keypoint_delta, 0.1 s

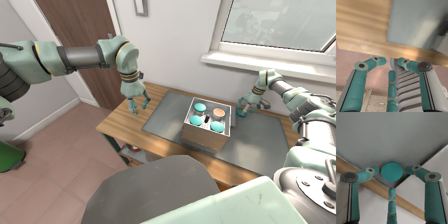R 503 533 515, 0 100 0, -98 0 20, 66, tips 0 -41 146, 36 21 146, -36 20 146. L -139 366 371, 0 100 -1, 95 0 31, 31, tips 0 23 146, 21 -12 147, -20 -12 146. Base. Camera 1299, 0 73 69, 100 0 0

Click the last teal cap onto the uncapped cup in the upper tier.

R501520500493501500502499498t500503500i497498500m504498500 L500500500504500501496500499t500500500i500499499m500500500 B500500500
